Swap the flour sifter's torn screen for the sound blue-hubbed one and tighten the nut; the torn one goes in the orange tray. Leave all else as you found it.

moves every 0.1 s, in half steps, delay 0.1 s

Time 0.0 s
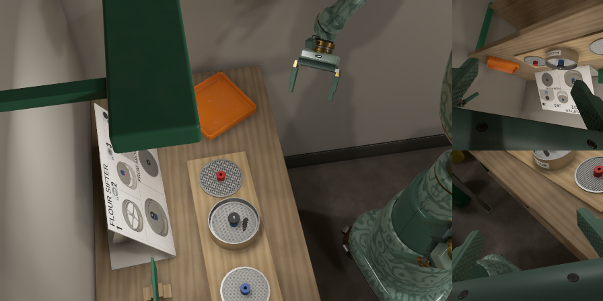C557 R560820505477562425408512538110e627757584 L614820392446568550432500427110e716779361

hold
B501501498
B505502493
B511505486
B516507479
B520509472
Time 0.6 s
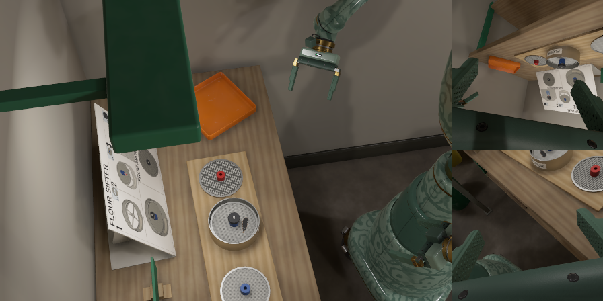C557 R559820506475562426410512541110e628757583 L610820392448568552429499429110e712779359

R499500499 B524511467
B528513462
B531514458
B533514455
B534514454
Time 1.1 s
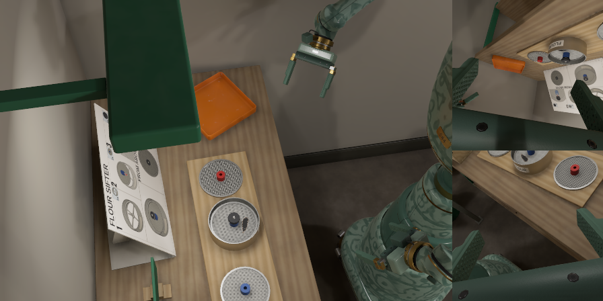C557 R555820511465562430416512553110e633757578 L589820391455568558420500439110e687779345

B534515453
L501498501 B534515454
B532514456
B530513460
B527512464
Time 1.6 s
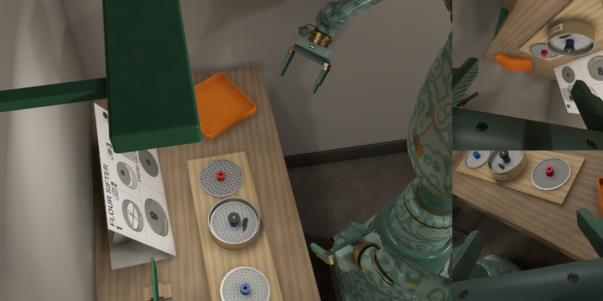C557 R550820517454563437426512566110e639757571 L564820393466568565411500454110e653779332

B523510469
B518508476
B513506482
B508504489
hold
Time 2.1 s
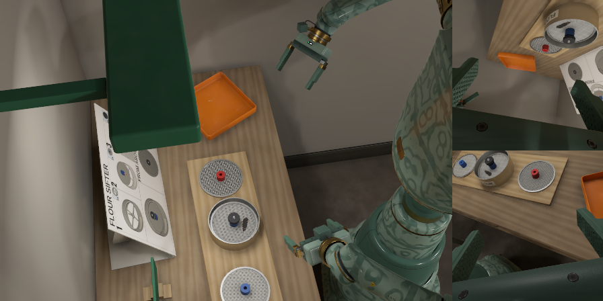C557 R548820522448563442433512573110e642757566 L550820397472568568407500462110e630779326

hold
hold
hold
hold
R497500497508490506460 L494496502497508508460
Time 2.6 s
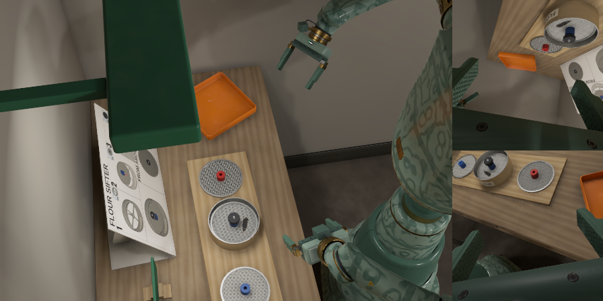C557 R548820522448562442433512573110e642757566 L550820397472568568407500463110e629779326

R497502497518480514460 L491494508492516515460
R495504497526470520460 L488492511489522521460
R493506495531464523478 L484490512489526523480
R492506494535460525500 L481488512487532528500
R492504494537458526500 L481488514487534530500
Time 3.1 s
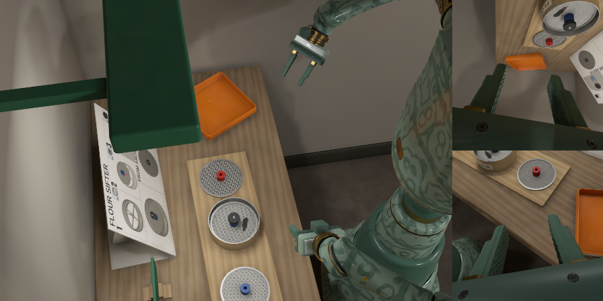C557 R546821521452567443417487555048e640759565 L547818399473569568404481481050e625780327

R490504495535456528500 L479486516485534532500
R490504498535454528500 L478486514485536532500
R489504499538454528500 L478486514485536532500
R489504499538454528500 L478486514484536533500
R489504499537454526500 L479488516482536532500
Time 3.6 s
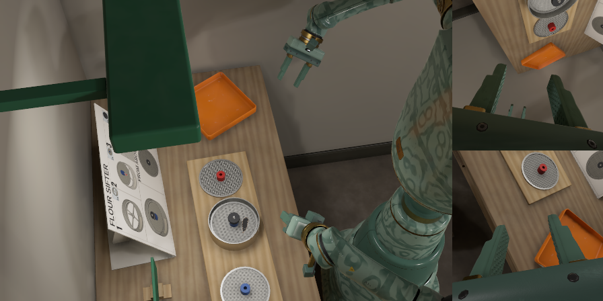C557 R544823520457574448412453507048e636761563 L541815403475570567413453516050e617779329

R489504499535454525500 L478488514484538530500e471502518
R487504501535454525500 L478488514484538530500
R487502503537454526500 L478486514485538532500
R487502503538452525500 L481488514484538530500
R486500502537452524500 L481488514484538530500
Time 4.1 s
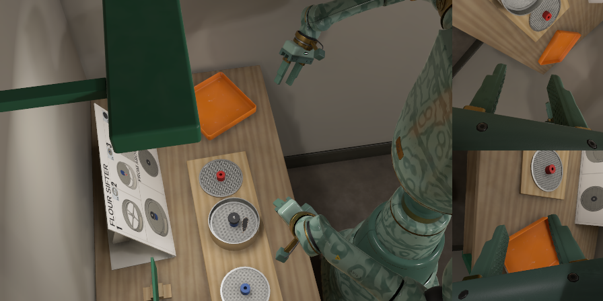C557 R540824520459580456435441453048e631763562 L535812407477573565442436551050e609779333

R484500503535452522500e485510492 L478488514484538530500
R483498505535454522500 L478488514484538530500
R483498505537452524500 L479488516483538529500
R481498503537452524500 L479486516483538529500
R481496503537452521500 L481488514484540527500
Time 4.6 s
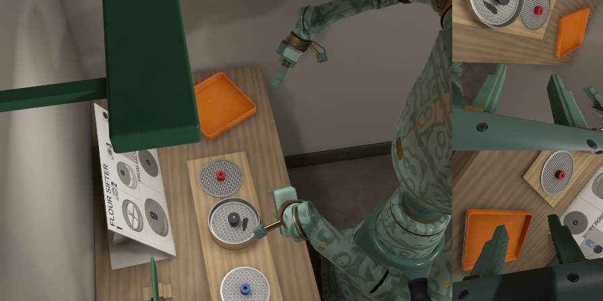C557 R536824521459585465478454414048e627764561 L529809411479576561484436575050e601778337

R481496503538452519500 L479488513484540527500
R480494504538452519500 L481488514483540526500
R481494503537452518500 L479488516483540526500
R480492502537450518500 L479488516483542526500
R480492502534454518500 L482490513483538523500
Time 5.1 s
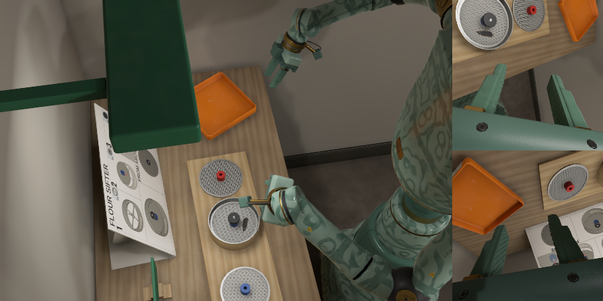C557 R530823522457587477526487404048e622764560 L523806415482580557529449581050e592774342

R489494502522472510500 L491494508491524514500
L497496503497508505500
hold
R500500500
R500500500
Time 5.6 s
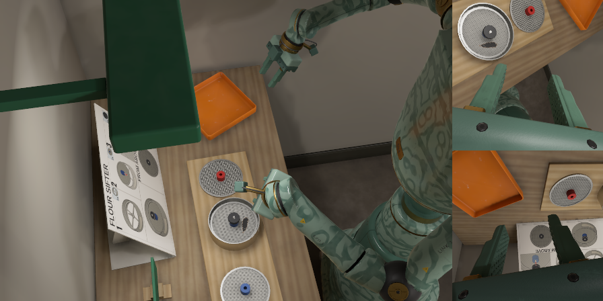C557 R528822522455587481543502410048e619764559 L521805417483582554545457579050e588772345

R499500499501496501500 L500500500499502501500
R492496499517480507500 L493496504492518509500
R483490502530462513500 L485490510486534518500e477492523
R477486501539452517500 L481488514485542522500
R474488501540450515500 L481490514482542522500
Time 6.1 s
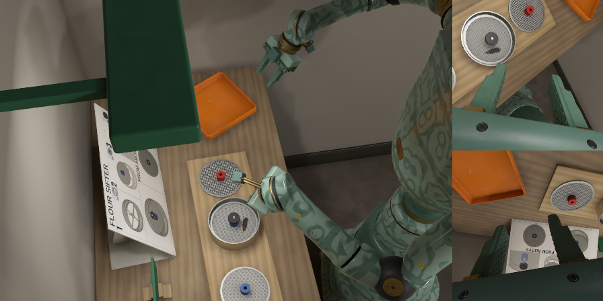C557 R525821522453587485559518421048e618764559 L519804418484584552561467572050e585771347

R475486498540452515500 L484490515482544522500
R477484499542452514500 L482488513483544520500
R478482496542452514500 L484488512482544519500
R475482496540452512500 L485488513481544517500
R475482493542454511500 L485490513482546516500
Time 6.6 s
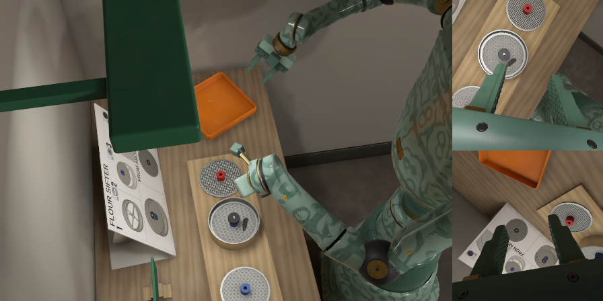C557 R519817522446584494581549468048e613763558 L514802422488589543589491544050e578766354

R475480493543454513500 L485490513484546515500
R476478491543454513500 L485490510482544513500
R476478491545454511500 L487488509481546514500
R475476490545454511500 L488488511482546513500
R475476487545456511500 L488488511481546512500
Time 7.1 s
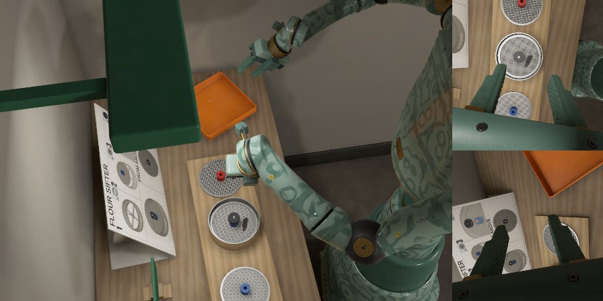C557 R512812520438579503576559526048e608761557 L510799425492594532600508502050e571760362

R477474486546456510500 L490488509481546509500
R477474486546458510500 L490486506480546507500
R477472483546458510500 L491486505480546504500
R477472480548458509500 L493488504480546504500
R479470479549458510500 L494488502481544503500
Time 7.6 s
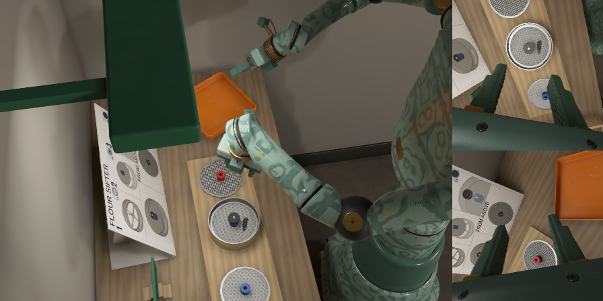C557 R505805516429570508550542576048e602759555 L507796427497598518590511458050e565752371

R479470479548460509500 L496488501483542502500
R481472479545464508500 L496486501484538500500
R483476481539468508500 L496488501486534499500
R487480482532474506500 L499490501487528498500
R491484487524480506500 L500492500489522499500
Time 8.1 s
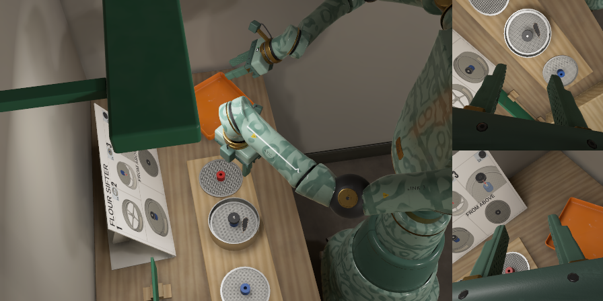C557 R499798511421561509518508598048e597757554 L506793428500600504569503428050e562746380

R496490493514490504500 L500496500493512501500
L500498500499504501500
hold
hold
R500500500
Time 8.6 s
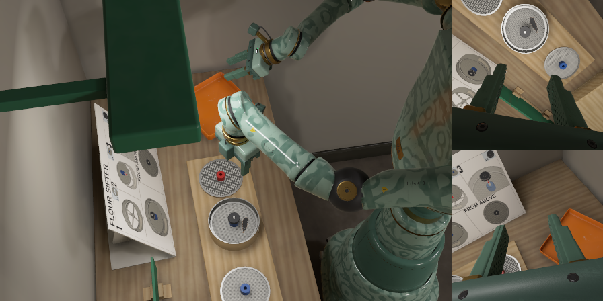C557 R498796509419559509511500599048e596756553 L506792428500600500563500422050e562744383

R500504500 L501504499
R500514500e503518500 L501514499e501518501
R501524499e503530500 L500524500e500532503
R501534499e501538501 L501534501e499540501
R499540501e500540503 L500540500e499544501
R501550501e501544501 L501550499e500550500
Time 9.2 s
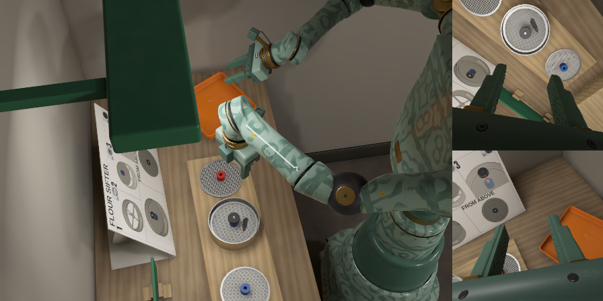C557 R498802509420559509511500599048e596761553 L506797428500600500563500422050e562750383

R501548501e501544501 L501548499e500548500
R501542499e501542501 L500542500e499542499
R501538499e499540501 L500538500e496540498
R501536499e500540503 L500536500e496542498
R500538500e500540503 L501538499e497544497
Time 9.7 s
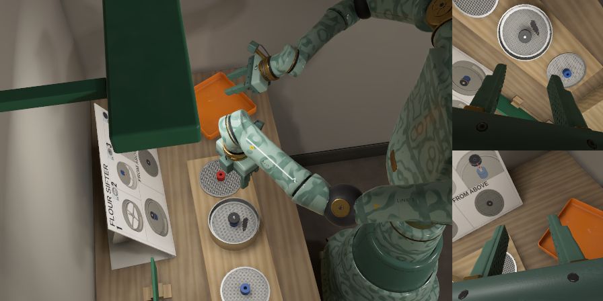C557 R499814509420559509511500599048e596773553 L506810428500600500563500422050e562762383

R500538500e499540501 L503540500e497542497
R500536500e499538501 L501538501e496540498
R501536499e498538504 L500536500e495540497
R501536499e498540504 L500536500e495542497
R500538500e498540504 L501538499e495542497
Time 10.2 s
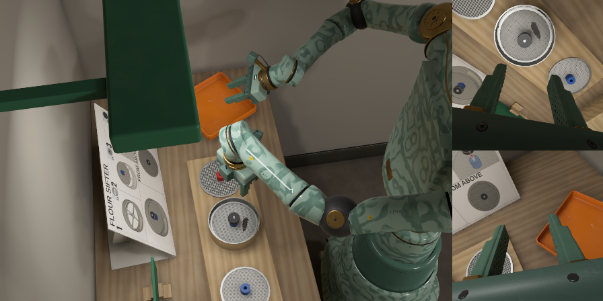C557 R498824509419559509511500599048e595783553 L506820428500600500563500422050e561773382

R500538500e498538504 L501536499e495540497
R500536500e498538504 L501536499e493540495
R500538500e498540504 L500540500e493542495
R501538499e498542504 L500540500e493542495
R501538499e498542504 L500538500e493542495
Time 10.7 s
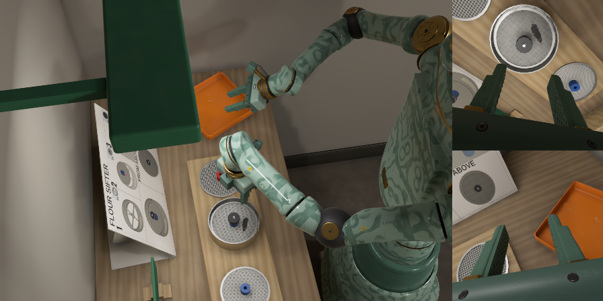C557 R498835509420559509511500599048e595794554 L506831428500600500563500422050e560785381

R501538501e498540504 L501538499e493542495
R501538501e498540504 L503538500e493542495
R500536500e498540504 L501536501e492540494
R501538499e497542503 L500538500e491540492
R501538499e497540505 L501538499e489540491
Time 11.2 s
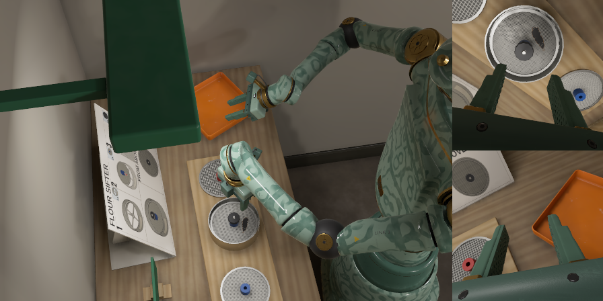C557 R498845509420559509511500599048e594805555 L506841428500600500563500422050e558796379

R500538500e497540505 L501536499e489540491
R500532500e497540505 L501532499e488538489
R501524499e495538507 L500526500e485532489
R501514499e497526505 L500516500e489518491
R500504500e500510503 Le495504494
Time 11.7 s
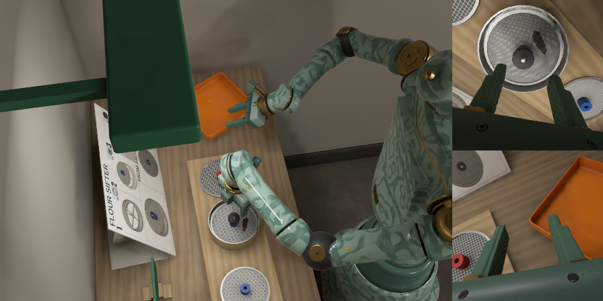C557 R499855509419559509511500599048e593816556 L506851428500600500563500422050e555806376

Re501500501 L503498500
hold
hold
hold
L500510500500534500500
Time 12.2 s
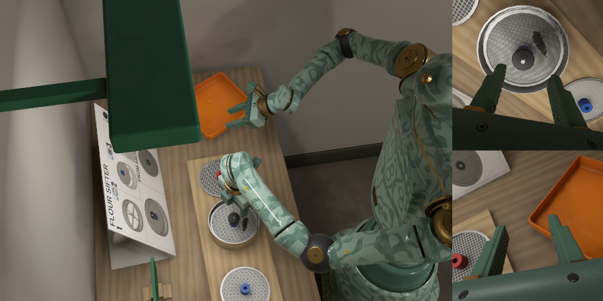C557 R498855509419559509511500599048e593817556 L506851428500600500563500422050e554807375

L499520501500570500500
L499526501500592500500
L497528500500600500500
L496530498500602500500
L496530501500602500500
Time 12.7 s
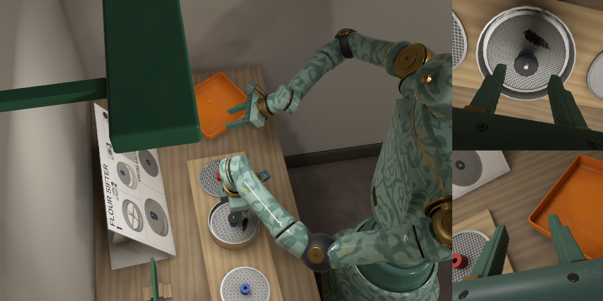C557 R498855509420559509511500599048e593817556 L505856428500600500506500400050e555810377

L496530501500604500500
L497530500500604500500
L499534499501602501500
L500536500501598501500
L500534500500584500500
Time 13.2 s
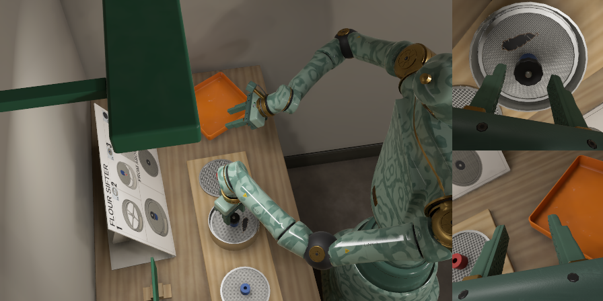C557 R498855509420559509511500599048e593817556 L504865428500600500422500437050e557814380

L500524500500558500500e500500500
L501510499500530500500e498496494
Le498496494
hold
L501500501
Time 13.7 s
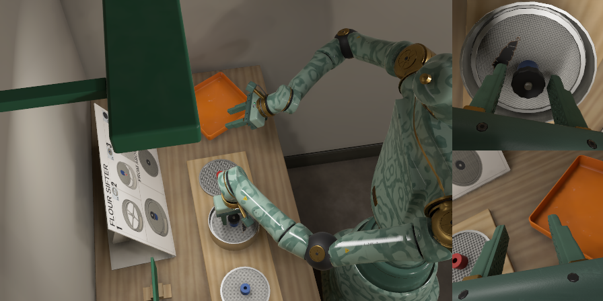C557 R498855509420559509511500599048e593817556 L504870428500600500402500478050e557815380

L501500501500498500476
hold
hold
hold
L501500499
L501504499500494500500
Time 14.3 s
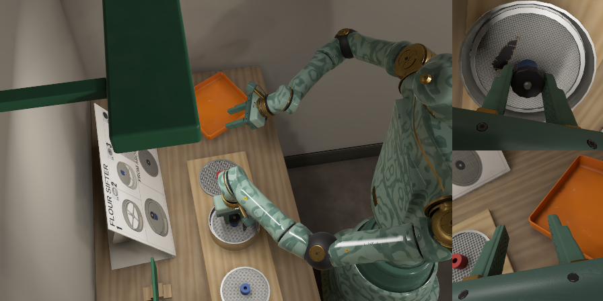C557 R498855509420559509511500599048e593817556 L504870428500600500403500477035e557815380

L501510499500484500500
L501510499500456500500
L501512499500430500500
L501512499500406500500
L501510499500390500500
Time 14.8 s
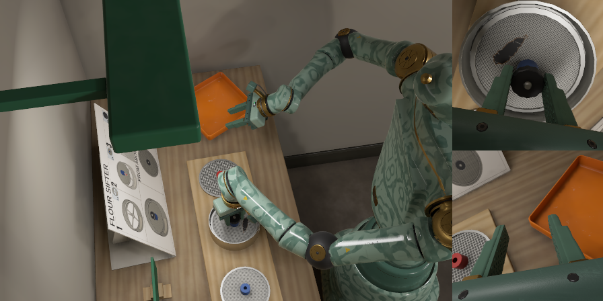C557 R499855509419559509511500599048e593817556 L504870428501600500414500450035e557815380

L501510499500384500500
L501510499500382500500
L501510499499382501500
L501510499499382501500
L501510499500382500500
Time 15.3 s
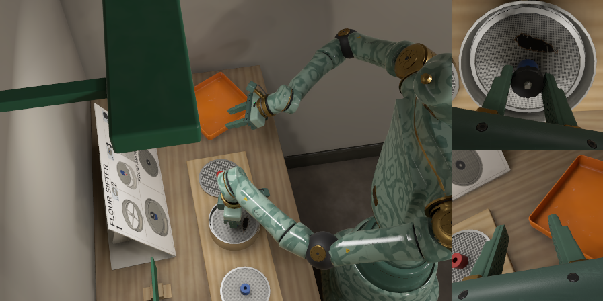C557 R499855509419559509511500599048e593817556 L504870428500600500500500400035e558815380

L501510499500382500500
L501510499500382500500
L501510499500382500500
L503510500500382500500
L503512500500382500500
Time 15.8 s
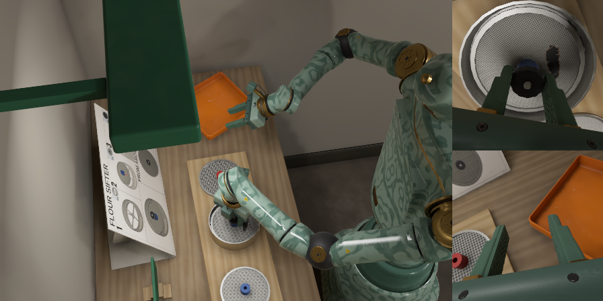C557 R499855509419559509511500599048e593817556 L504870428500600500588500453035e558816381

L501512501500382500500
L500512500500382500500
L500512500500382500500e501502499
L501512499500384500500
L501512499500384500500
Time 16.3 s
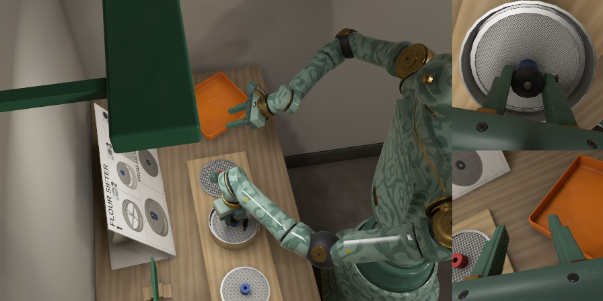C557 R499855509419558509511500599048e593817556 L504870428500600500583500556035e559817381

L500512500500382500500
L500512500500382500500
L500512500500382500500
L500512500500382500500
L501512499500382500500
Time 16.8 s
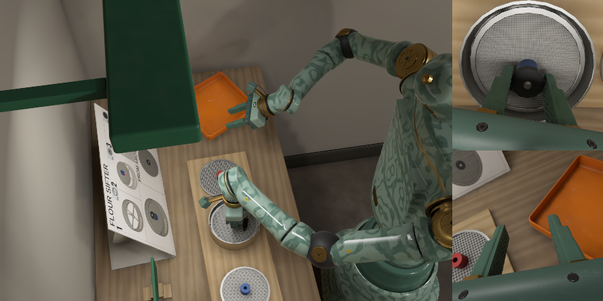C557 R499855509419559509511500599048e593817556 L504870428500600500491500600035e559817382

L501512499500382500500
L501512499500382500500
L503512500500382500500
L503512500500390500500
L503512500500430500500
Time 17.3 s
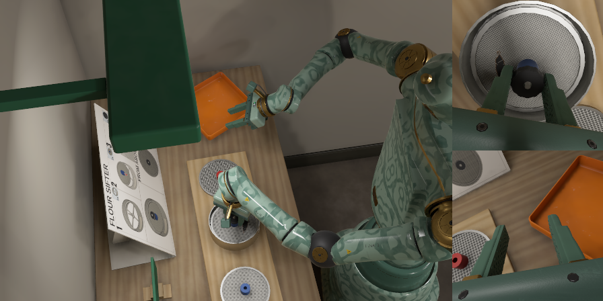C557 R499855509419559509511500599048e593817556 L504870428500600500408500539035e560819383

L501512499500472500500
hold
hold
L501510499500522500514
L501508499500548500500
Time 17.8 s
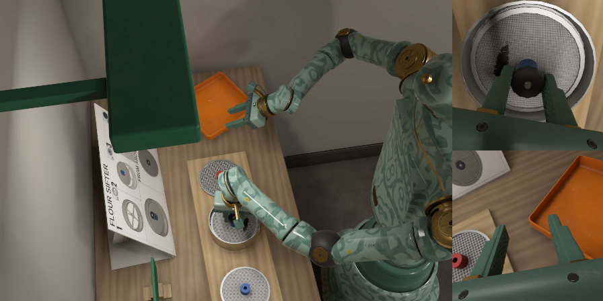C557 R499855509419559509511500599048e593817556 L504870428500600500400500509035e560819383

L500504500500580500500
L501498501500604500500
L501498499500616500500
L501498499500620500500
L500498500500620500500
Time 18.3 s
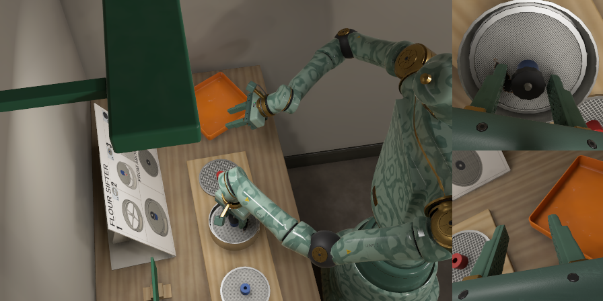C557 R498855509419559509511500599048e593817556 L504871428500600500434500575049e560819383

L500498500500620500500
L500498500500618500500
L500498500500618500500
L500498500500620500500
L501498499499620499500
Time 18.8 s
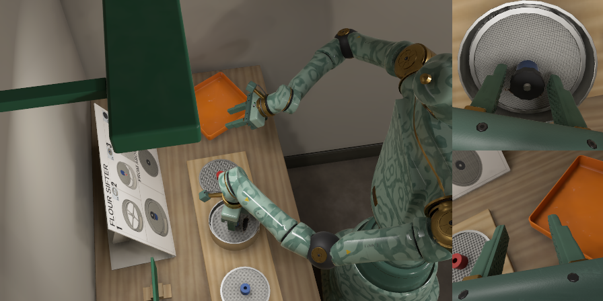C557 R498855509420559509511500599048e593817556 L504871428500600500538500592049e559818382

L501498499499618499500
L500498500500618500500
L500498500500620500500
L501498499500620500500
L501498499500618500500
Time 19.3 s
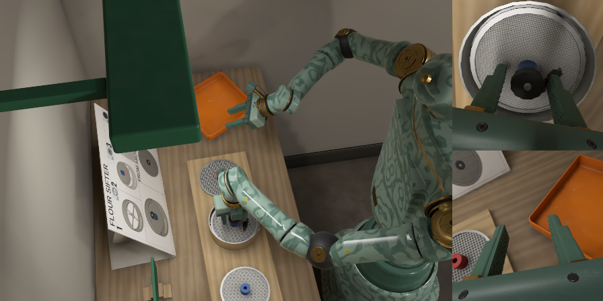C557 R498855509420559509511500599048e593817556 L504870428500600500600500507049e559817381

L500498500500618500500
L500498500500618500500
L501498501500620500500
L501498499500620500500
L501498499500618500500
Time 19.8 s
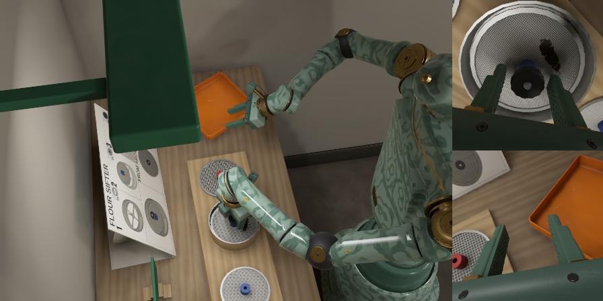C557 R498855509420559509511500599048e593817556 L504870428500600500551500414049e558816381

L500498500500618500500
L501498501500608500477
L501498501500556500500
L500500500500492500500
L500502500500434500500
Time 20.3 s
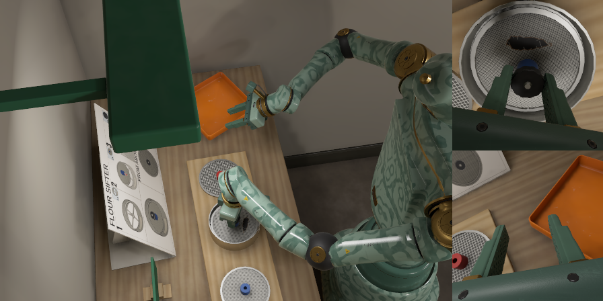C557 R498855509420559509511500599048e593817556 L504870428500600500463500407034e558816380

L501502499500396500500
L501504499500380500500e499498499
L501506499500378500500
L500506500500378500500
L500508500500378500500
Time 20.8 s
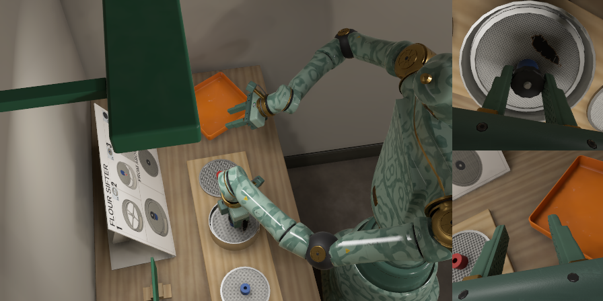C557 R498855509419559509511500599048e593817556 L504870428500600500548500412034e558816381

L501508499500378500500
L501508499500378500500
L501508499500378500500
L501508499499378501500
L500508500499378501500
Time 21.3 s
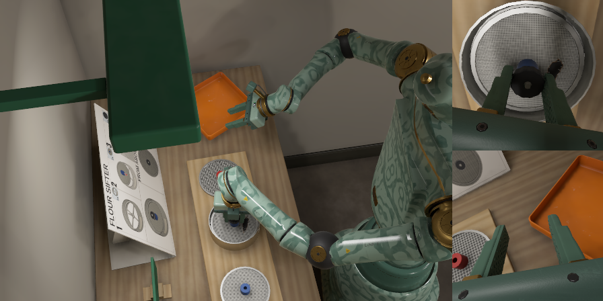C557 R499855509419559509511500599048e593817556 L504870428501600500600499505034e558816381

L500508500500380500500
L501508499500378500500
L501508499500378500500
L501508499500378500500
L501508499499378501500
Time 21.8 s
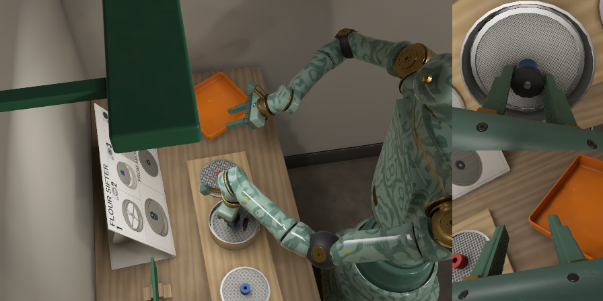C557 R498855509419559509511500599048e593817556 L504870428500600500539499592034e559817382

L501508501499378501500e501502501
L503508500500378500500
L503508500500378500500
L503508500500380500500
L503508500500380500500
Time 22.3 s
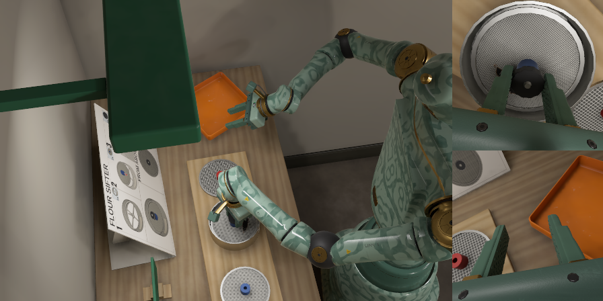C557 R498855509419559509511500599048e593817556 L504870428500600500434500575034e559818382

L503508500500386500500
L503508500500428500500
L503508500500472500500
hold
hold
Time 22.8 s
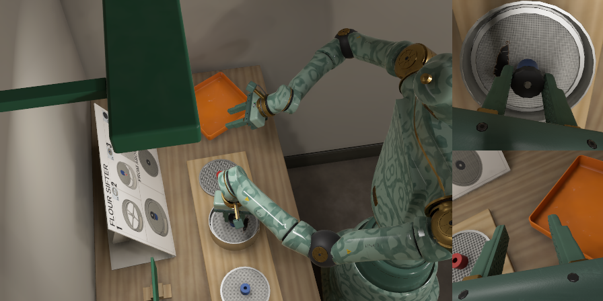C557 R498855509419559509511500599048e593817556 L504870428500600500400500509034e560819383

L503506500500522500515
L503504500500550500500
L500502500500580500500
L499498499500604500500
L500498500500616500500
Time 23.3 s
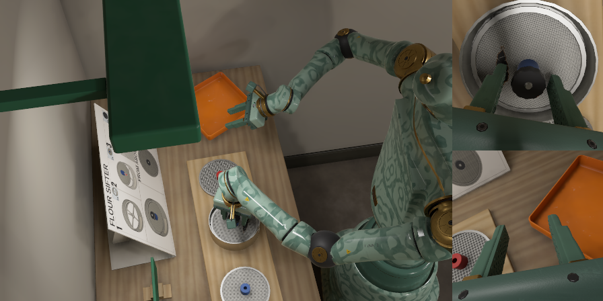C557 R498855509420559509511500599048e593817556 L504870428500600500409500541049e560819383

L501498499500620500500
L501498499501620499500
L500498500501620499500
L500498500500618500500
L500500500500618500500
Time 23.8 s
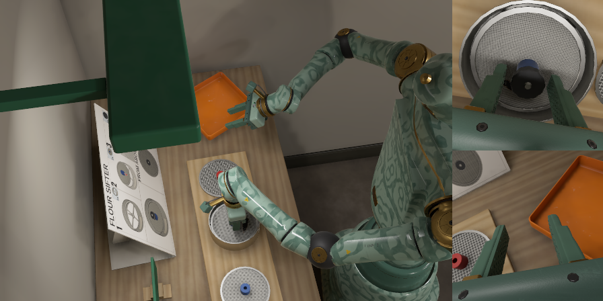C557 R498855509419559509511500599048e593817556 L504870428500600500495500600049e559818382

L500500500500620500500
L501498499500620500500
L501498499500618500500
L501498499500618500500
L500498500500620500500
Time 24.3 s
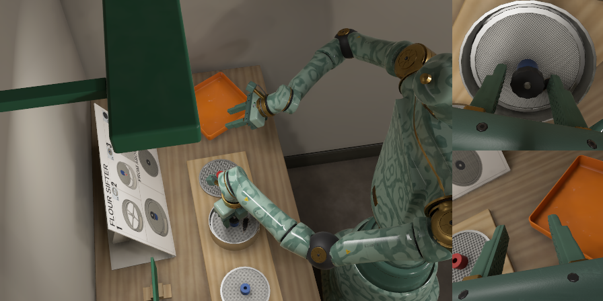C557 R498855509420559509511500599048e593817556 L504870428500600500587500549049e559817381

L500498500500620500500
L500500500500618500500
L501498499500618500500
L501498499500620500500
L500498500500620500500
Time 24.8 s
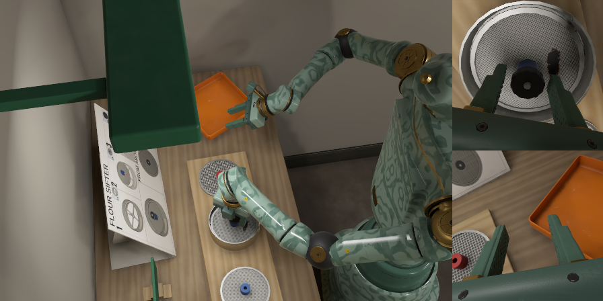C557 R498855509420559509511500599048e593817556 L504870428501600500583500444049e558816381

L500500500500618500500
L501498501500618500500
L503498500500620500500
L501498499500608500477
L500500500501554499500
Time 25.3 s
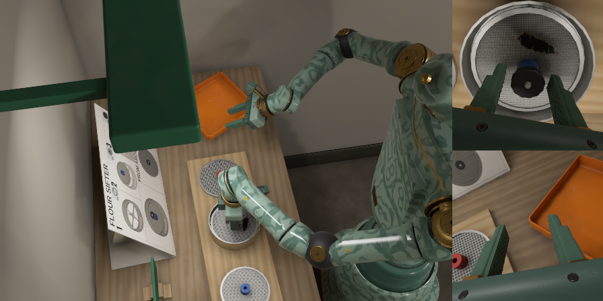C557 R498855509420559509511500599048e593817556 L504870428500600500487500401049e558816381

L500500500501490499500
L500500500501434501500
L500502500501398501500
L500504500500380500493
L500506500500378500500
